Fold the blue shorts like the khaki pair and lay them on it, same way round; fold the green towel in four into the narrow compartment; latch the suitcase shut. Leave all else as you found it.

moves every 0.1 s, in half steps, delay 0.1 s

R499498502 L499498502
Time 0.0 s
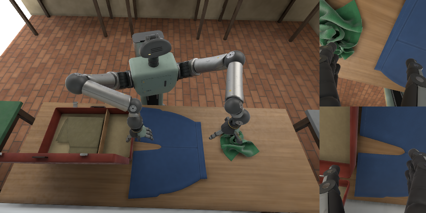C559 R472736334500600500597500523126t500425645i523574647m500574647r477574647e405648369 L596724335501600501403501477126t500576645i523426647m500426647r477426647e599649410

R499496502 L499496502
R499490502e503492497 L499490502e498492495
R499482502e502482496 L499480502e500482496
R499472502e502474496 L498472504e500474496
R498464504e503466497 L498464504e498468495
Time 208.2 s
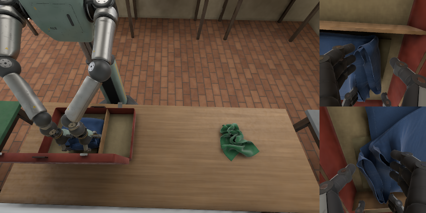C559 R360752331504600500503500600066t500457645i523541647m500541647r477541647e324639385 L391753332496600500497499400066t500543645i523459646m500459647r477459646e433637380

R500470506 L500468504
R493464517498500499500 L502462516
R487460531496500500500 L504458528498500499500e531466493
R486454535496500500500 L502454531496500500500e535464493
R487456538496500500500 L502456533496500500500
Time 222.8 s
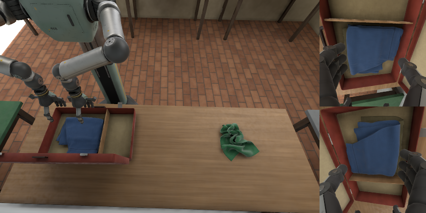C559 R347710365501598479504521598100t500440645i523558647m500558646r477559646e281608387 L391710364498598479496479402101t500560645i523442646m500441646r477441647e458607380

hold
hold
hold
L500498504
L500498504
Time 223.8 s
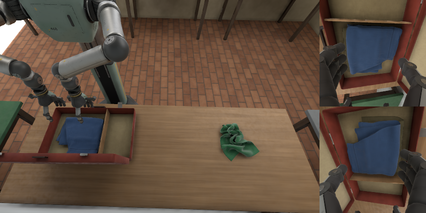C559 R347710365501598479504521598100t500440645i523558647m500558646r477559646e281608387 L391710363498598480496480402101t500560645i523442646m500441646r477441647e458607380

B500501500
B500504500
L501498503 B500509500
B500514500
B501518500
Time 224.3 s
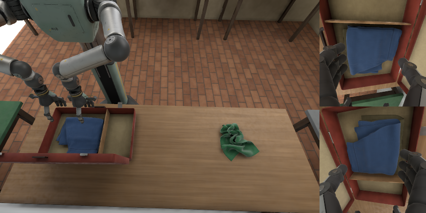C559 R350710365501598479504521598100t500440645i523558647m500558646r477559646e285608387 L394710363498598480496480402101t500560645i523442646m500441646r477441647e462607380

B501522500
B501527500
B501530500
B501534500
B502538500
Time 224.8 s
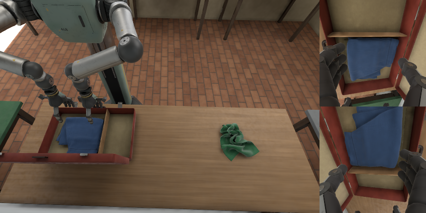C559 R365710363501598479504521598100t500440645i523558647m500558646r477559646e300608386 L409710362498598480496480402101t500560645i523442646m500441646r477441647e477607379

R503498503 B502542500
B502545500
B501549500
B502553500
B502555500
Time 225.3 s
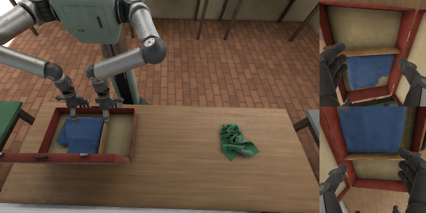C559 R388710362501598479504521598100t500440645i523558647m500558646r477559646e319608384 L432710360498598480496480402101t500560645i523442646m500441646r477441647e496607377

B502558501
B502560500
B502562500
B502565500
B503567500
